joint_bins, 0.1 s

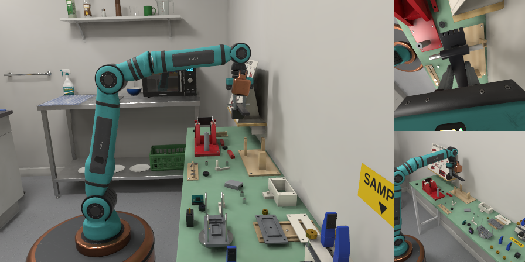R joints -11 7 79 0 94 91, 708 129 239, 0 0 -100, 98 18 0, 28. Camera 761 -1205 490, -17 95 -26, 98 17 -3

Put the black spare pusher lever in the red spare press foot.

122 121 136 128 127 134 1
